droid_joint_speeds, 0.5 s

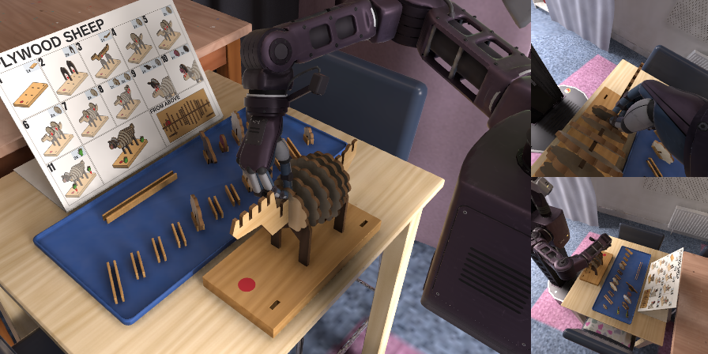R joints 100 27 -95 103 123 -71 -16, 371 17 173, -32 -25 -91, -9 97 -23, 2, tips 13 33 104, 18 48 103, 4 47 102, -8 34 55, -18 33 50. Torso joints 530. Base. Camera -8 492 712, 50 -57 -65, -75 -66 0

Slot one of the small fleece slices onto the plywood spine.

[0.00, 0.00, 0.00, 0.00, 0.00, 0.00, 0.00, 0.89, -0.002, -0.028, 0.007, -0.003, 0.016, 0.003, 0.002, 0.013, 0.003, 0.000, 0.000, 0.000, 0.000, 0.000, 0.000, 0.000, 0.000, 0.000, 0.000]
